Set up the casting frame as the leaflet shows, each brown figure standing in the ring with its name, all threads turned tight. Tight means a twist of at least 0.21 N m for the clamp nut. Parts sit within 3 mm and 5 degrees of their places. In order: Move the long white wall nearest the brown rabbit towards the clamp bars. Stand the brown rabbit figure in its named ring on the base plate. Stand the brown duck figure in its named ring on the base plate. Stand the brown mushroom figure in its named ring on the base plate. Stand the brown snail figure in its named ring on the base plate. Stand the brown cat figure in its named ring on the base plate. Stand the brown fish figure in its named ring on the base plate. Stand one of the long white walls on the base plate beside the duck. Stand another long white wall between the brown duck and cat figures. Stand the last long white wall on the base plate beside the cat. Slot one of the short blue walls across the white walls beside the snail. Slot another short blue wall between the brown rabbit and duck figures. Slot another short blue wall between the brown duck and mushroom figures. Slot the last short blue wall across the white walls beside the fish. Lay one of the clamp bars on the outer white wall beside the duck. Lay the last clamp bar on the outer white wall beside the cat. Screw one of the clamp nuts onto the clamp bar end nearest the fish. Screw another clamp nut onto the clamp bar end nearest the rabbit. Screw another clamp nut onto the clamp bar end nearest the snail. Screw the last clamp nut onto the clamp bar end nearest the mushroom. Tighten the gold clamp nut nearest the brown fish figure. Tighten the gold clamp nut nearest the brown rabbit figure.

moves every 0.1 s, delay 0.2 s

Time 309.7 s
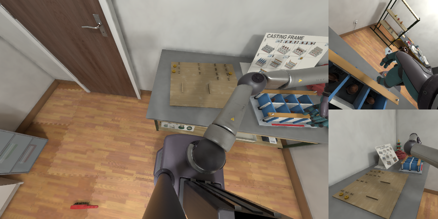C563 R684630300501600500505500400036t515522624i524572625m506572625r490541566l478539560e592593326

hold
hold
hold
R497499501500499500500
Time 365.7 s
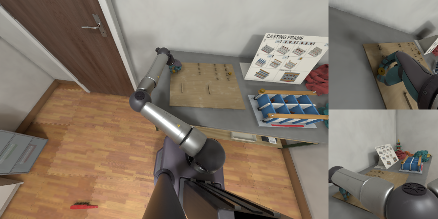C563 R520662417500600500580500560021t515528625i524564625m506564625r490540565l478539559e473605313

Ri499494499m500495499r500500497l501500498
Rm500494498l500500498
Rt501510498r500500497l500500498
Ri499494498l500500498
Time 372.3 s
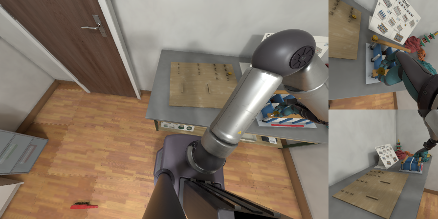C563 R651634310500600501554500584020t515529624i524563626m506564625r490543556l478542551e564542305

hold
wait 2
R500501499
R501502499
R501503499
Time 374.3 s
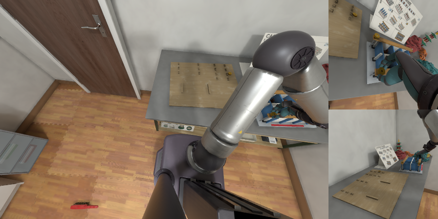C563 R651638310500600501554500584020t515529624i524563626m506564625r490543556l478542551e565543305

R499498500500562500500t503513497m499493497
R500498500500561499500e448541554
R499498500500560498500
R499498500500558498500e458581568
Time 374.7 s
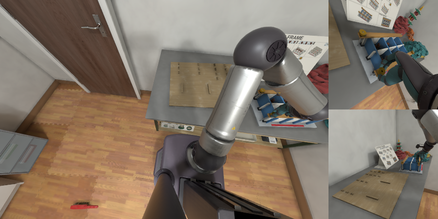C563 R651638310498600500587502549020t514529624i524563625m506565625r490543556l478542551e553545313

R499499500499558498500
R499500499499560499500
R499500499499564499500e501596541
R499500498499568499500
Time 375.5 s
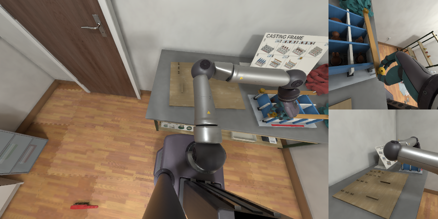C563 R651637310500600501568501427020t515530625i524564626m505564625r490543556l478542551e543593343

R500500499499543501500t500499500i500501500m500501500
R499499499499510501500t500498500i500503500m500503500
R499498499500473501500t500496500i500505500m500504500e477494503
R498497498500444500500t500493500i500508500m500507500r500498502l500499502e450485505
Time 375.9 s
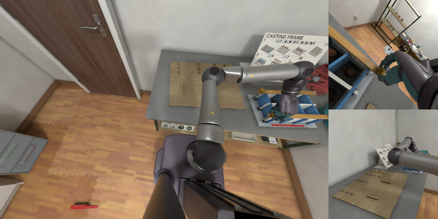C563 R651638310501600500507500400021t515528625i524564626m505565625r490543556l478542551e558601343

R498497498500428500500t500495500i500505500m500504500r500499504l501498503
R498498497500425499500m501502500r500498507l501498505e446454494
R499499497499428498500l500499503
R499499497499432498500r500500504
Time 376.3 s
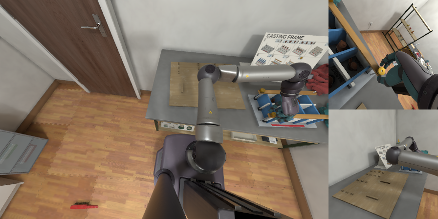C563 R651637310499600501546502411034t515522625i524571626m506571625r490542558l478541553e549597344

R499498498499437498500r500500502l500500502e493409459
R500498499499440498500r500500502
R500498499500441498500e524407434
R501497499500442498500r500500502l500500502
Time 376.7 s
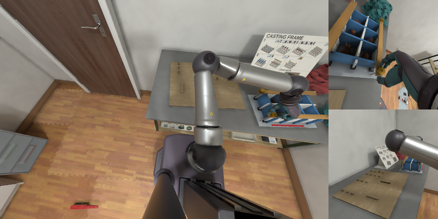C563 R650637310498600501595502468035t515522625i524572626m506571625r490541564l478540556e540574337

R502496499500440498500r500499501e544435430
R502496499501436498500e551456439
R501497499501431498500l501500501e557476453
R500498498502426498500
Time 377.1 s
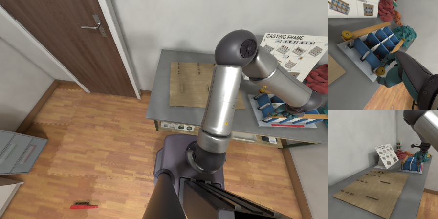C563 R650637310498600499595502531035t515522625i524572626m506571625r490541566l478539559e549547316

R499499497502422499500e566507477
R499499497502420500500
R499500497502419501500e564527491
R500500497501419501500
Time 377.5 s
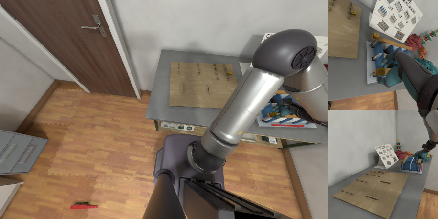C563 R651637310500600498546502589035t515522625i524572626m506571625r490540566l479539560e567542304

R500500497501419502500t500506500i499494500m500495500e553536499
R499502498500419502500e547532493
R499504498500425502500t500506500i500494500m500495500e539523485
R500503498500446502500t500505500i500495500m500495500e527513484
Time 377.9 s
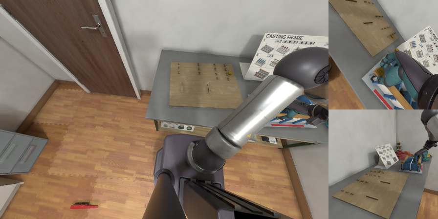C563 R651637310502600499461501592033t515523625i524571626m506570625r490540566l479539560e585551301

Rt500504499i500498500m500499500
Rt500508498i499497499m500498499r500501498l500500498
Rt500512496i499495498m500496498r500500497
Ri499494498l500500497
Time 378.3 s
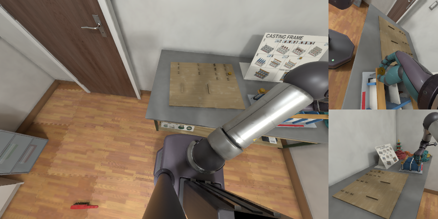C563 R651638310500600500413500549022t516528625i524565626m506565626r490540566l479539560e594556297

Rt500513497i499492498m499494498r500500497
R498499499500505500500r500500497l501501498
R498499499500525500500r500500497l501501498
R499498499500546499500r500500497l501501498
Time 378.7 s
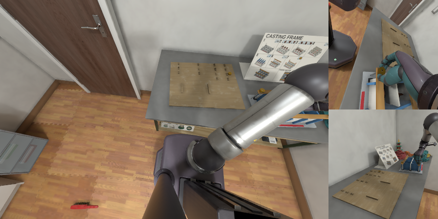C563 R651638310500600500411500546020t516529624i523564625m506565625r490540563l479539557e595557297

R499498499500563500500e473472491
R499499499500571500500i499494498r500501497l500500498
R499499498501575500500
R499499498501575499500l500500498e450467496
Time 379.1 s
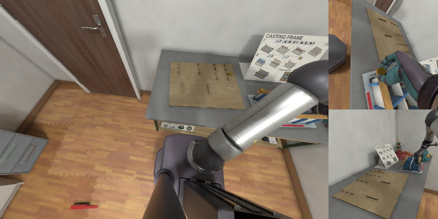C563 R650638310500600500435500576020t515529625i524563625m506564625r491540559l479541554e591552295

R498499498501576499500
R499499498500575500500r499501499l500501499
R499498498500575500500e441478504
R500498499500574500500
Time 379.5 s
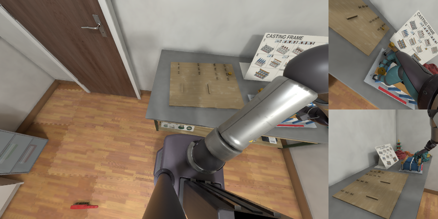C563 R651638310500600500510500599020t515529625i524563625m506564625r491541557l479541552e577541293

R500497499500569499500r500501499l500501499
R500497500500564499500e449511541
R500497500500557498500
R500497500499554498500e450552580
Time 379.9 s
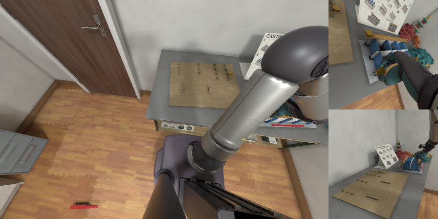C563 R650638310498600500579502561020t514530624i524564625m506565625r490542556l478542551e560536296

R500497500499554498500
R500497500499557498500
R500498499499561499500e472610580
R499499498499565499500
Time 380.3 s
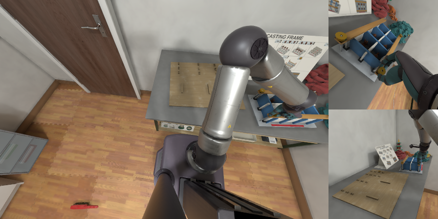C563 R650638310498600500600502505020t515530625i524564625m506565625r490542556l478542551e545548317

R499499498499569499500
R499499498499573499500e531580528
R499499498499575499500
R499499498499575500500t500510497m500494498r500501500e560543504
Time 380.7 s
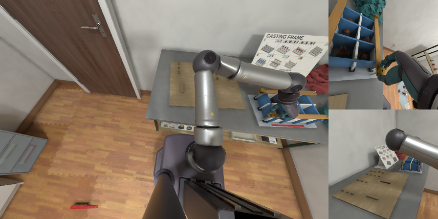C563 R650638310499600501581501441020t515530625i524564625m506565625r490542556l478542551e540580339

R499499498499561500500t500504499i500497499m500498499
R499499498499541500500t500499500i500501500m500501500r500499500
R499498499500503500500t500498500i500504500m500503500r500499500
R499497499501467501500t500497500i500506500m500505500e471487502
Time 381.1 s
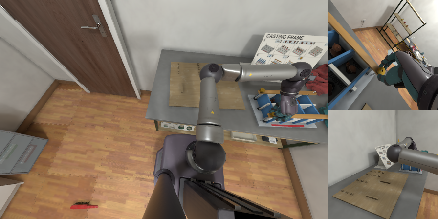C563 R650638309500600500516500401020t515529625i524564625m506565625r490543556l478542551e555597342

R498497499501440501500t501494499i500506500m500506500r500499504l500498503
R498498498501426501500m500504500l500499503e443458495
R498499498500424500500t500497500r500499507l501498506
R498500498499426499500l500499503
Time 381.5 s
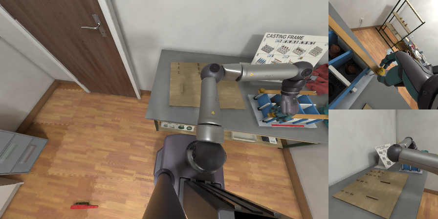C563 R651637309500600500531500405030t515525625i524569625m506570625r490542557l478542551e552594343

R499499498499431498500r500499504l500500503e484407456
R499499499500436498500r500500502l500500502
R500498500500440498500r500500502
R500497500500443498500r500500502e535406409
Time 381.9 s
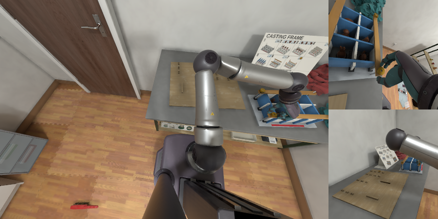C563 R651637309498600501590502456035t515522625i524571625m506572625r490540563l478540556e540573336

R501496500501445498500l500500501
R501496500501443498500e546447415
R501495500502441498500e546468433
R501496500502434498500l501499501e549488454
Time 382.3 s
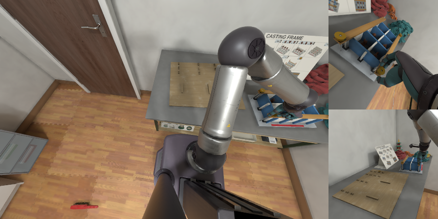C563 R650638309497600499598503518035t515522625i524571625m506572625r490540566l478540558e549543311

R500497499502427498500e554502472
R500498498502422498500
R499499498503419499500
R500499498503419500500e562530498
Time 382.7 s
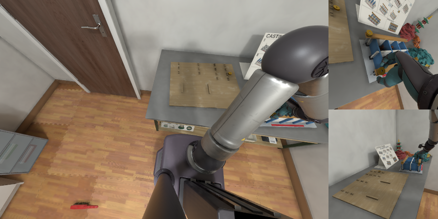C563 R651637310498600498565503576035t515522625i524571625m506572625r490540566l479539559e563536294

R500499498502419501500
R500499499501419501500
R500499499501419502500t500506500i500495500m500496500e546539508
R499501500500418502500e539536506
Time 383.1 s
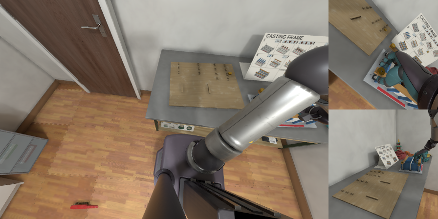C563 R651637310501600499483501599035t515522625i524571625m506572625r490540566l479539559e582544293

R499502500500421502500t500506500i500495500m500495500e534528497
R499502500500441502500t500505500i500495500m500495500e524517492
R500500500501465501500t500501500i500496500m500495500
Rt500503499i500499500m501500500
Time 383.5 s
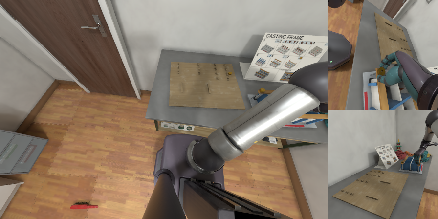C563 R650638309501600499413501550025t515527625i524567625m506568625r490540566l479539559e594554294

Rt500507498i499498499m500499499r500500499l500500499
Rt500512496i499496498m500497498r500500497l500500497
Rt501513496i499494498m500495498
Ri499493498r500500497l501500497
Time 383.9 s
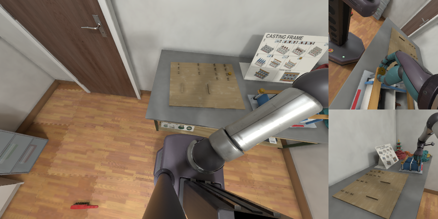C563 R651638310500600500402500522022t516528625i524565626m506565625r490540566l479539559e598557292

Rr500500497l501501498
Rl501501498
R498497500r500500497l500500498
hold
Rt500512497r499500497l500500498
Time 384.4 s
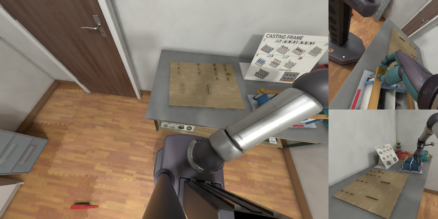C563 R651639310500600500402500521020t516529624i524565625m506565625r491540561l479540555e598557292

R498498499
hold
Rr500501498l500501499
hold
R498498500500510500500
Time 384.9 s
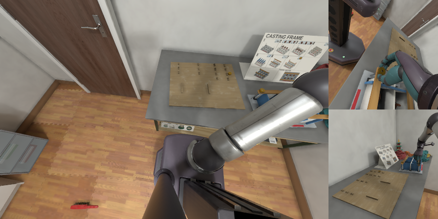C563 R650638310500600500402500521020t515529624i524564625m506564625r490540558l479540552e598556292

R498497499500532500500r500502499l500501499
R498497499500554500500
R498497499500569500500
R499497499500575500500e468467485
R499497498501578500500t503513497i499495499r499501500
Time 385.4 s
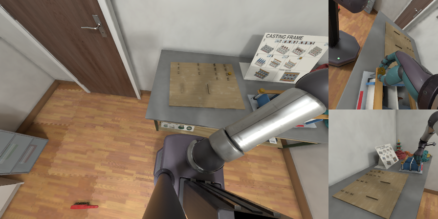C563 R650638310500600500411500545020t514529624i524564625m506564624r490542556l478542551e596554289

R498498498501578500500
R498498498501579500500
R498498498501579500500e443468496
R498498498501579499500t504513496
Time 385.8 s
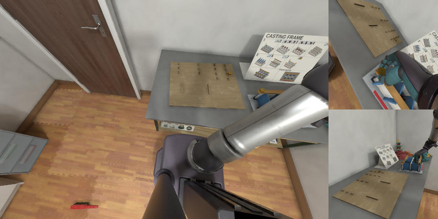C563 R650638310500600499472501596020t514529624i524564625m506564625r490543556l478542551e585543285

R498497499500575499500
R499497499500568499500
R499496500500561499500
R500496500500555499500e459503533
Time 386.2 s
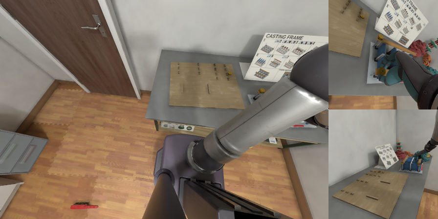C563 R650638310499600499553501585020t514529624i524564625m506565625r489543556l478542551e569534285

R499496501500550499500t504511497i499492498m499494498e458514552
R500496501500546498500e455529570
R499495501500545498500e453545583
R499495501500547498500e452566594
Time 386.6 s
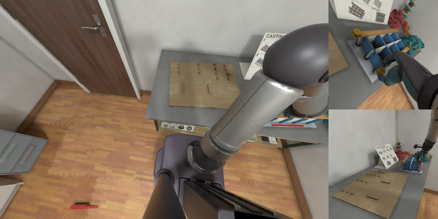C563 R650638310498600500592502538020t515530624i524565626m506565625r489543556l478542551e556533293

R499495501499551498500e456585595
R499496501499557498500e468601588
R498498500499563499500e483607574
R498499499499568499500
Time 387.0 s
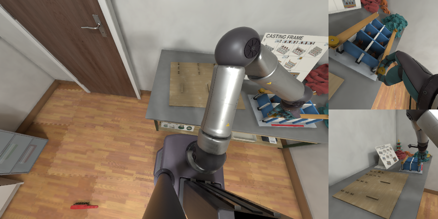C563 R650638310498600501599502489020t516530624i524565626m505565625r489543556l478542551e543550320

R499499499499573499500
R499498498498566499500t501505499i499495499m500497499
R499498499498549500500t499500500i500499500m500499500e534541511
R499497499498517500500t500498500i500502500m500502500
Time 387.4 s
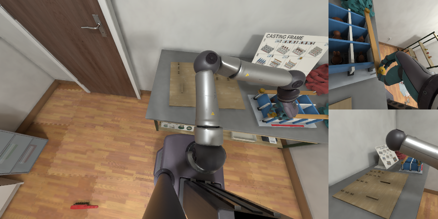C563 R650638310499600502569502427020t516531624i525566626m505565625r489543556l478542551e542580339

R499497498499478500500t500496500i500504500m500505500
R499497498500448500500t500494500i499506499m500507500r500499502l500499501e466458487
R498498498500432500500t500494500m500505500r500500504l500499503
R498498498500428500500t499496500i499502499m501502500r500499504
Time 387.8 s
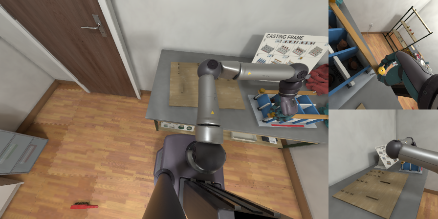C563 R650638310500600500543500410024t516528624i525568626m505567625r489543556l478542551e547589342

R499498499499432499500r501497504l501499505
R500498499499438498500i500499500r501498504e516399421
R500498500500445498500r500498504l500500503
R501497499500450498500r500500502l500500502
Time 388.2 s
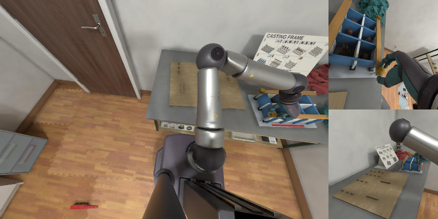C563 R650637310498600501592502462034t515523624i524572625m506571625r490541561l478540554e540563330

R501496499500452498500r500500502l500500502
R501495499501453498500e541460417
R501495500501450498500r500500502e539476433
R501496500501446498500l501499501e538489453
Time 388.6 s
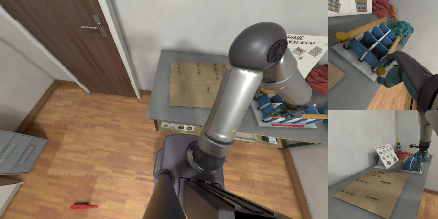C563 R650638310498600500598502518034t515522624i524571625m506571625r490540564l478540558e551538303

R500497499501439498500e542500470
R500498498502431499500
R500500498502425499500
R500500497502421500500
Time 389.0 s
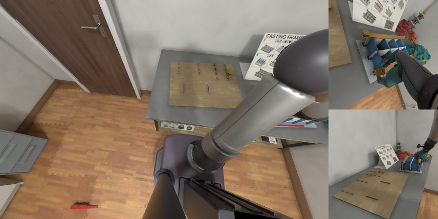C563 R650637310499600498573502568034t515522624i524571625m506571625r490540566l479539560e563532286

R499501497502420501500
R499501497501420502500e557536507
R500500498501420502500
R500500499500420502500t500502500i500499500m500498500
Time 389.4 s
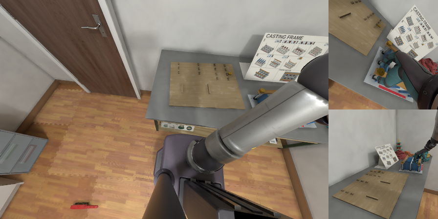C563 R650637310501600499499501600034t515522624i524571625m506571625r490540566l479539560e579539284

R500501499500420501500t500504500i500496500m500496500
R499503499499420501500t500504500m500496500e530534513
R499503499499437501500t500504500i500496500m500496500e522525507
R499502499499461502500t500504500i500496500m500495500
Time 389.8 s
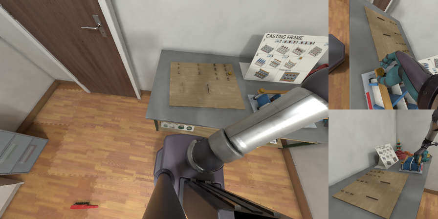C563 R650637310501600500423501564031t515524624i524570625m506570625r490540566l479539560e594550287

Rt500504500i500496500
Rt500499500i500498500m500499500
Rt500504499m500499499r500501499l500500499
Rt500509497i499498499m500497498r500500497l500500498
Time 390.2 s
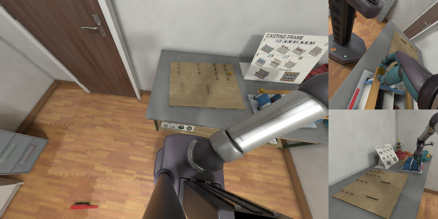C563 R650638310500600501401500515023t515527624i524565625m506565625r490540566l479539560e599556288

Rt501513496i499496498m500495498l501500497
Rt501512497r500500497
R499499499500507499500t501512497i499495499m500495499r500500497l501500497
R498499499500528499500t501511498r500500497
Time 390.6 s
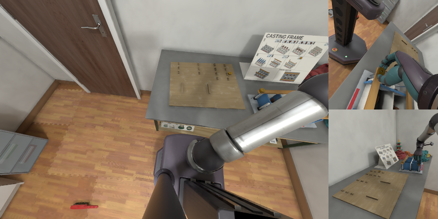C563 R650638310500600500401500513021t515528624i523565625m506564624r490540564l479539558e599556288

R498498499500551499500t500507499i500497500m500497499r500500497l500500498
R499499498500568500500r500500497l500500498
R499499498501575500500t501510498l500500498
R499499498501578500500t502511497i499497499m499496499r500501498l500501498e463464485
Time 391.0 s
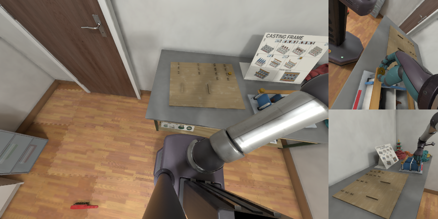C563 R650638310501600500406501535021t515528624i523564625m507564625r491540561l479539555e598554286

R499499498501579500500t503512497i499496499m499495499
R498499498501580500500r499501498l500501499
R498499498501580500500m500495498r499501499l500501499
R498499498501580500500r499501499
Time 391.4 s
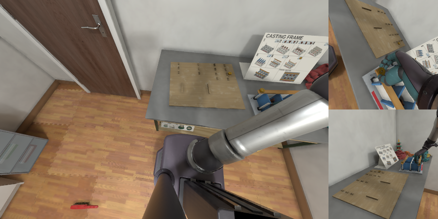C563 R650638310500600499461501592020t514529624i524564625m506564625r491540558l479540553e588543281

R498498498500578500500l500501499
R498498499500571499500
R499498500500564499500t503511497i499495498r500502499l500501499e455490516
R499498501500556499500
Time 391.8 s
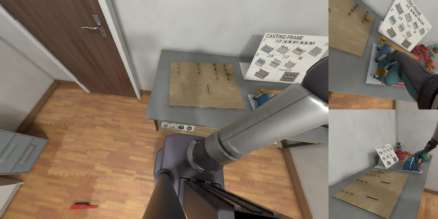C563 R650638310499600500545501589020t514529624i524564625m506564625r490541557l478541552e572534280

R499497501500550499500
R499497501500546498500
R499496501500543498500e456529575
R499496501499545498500
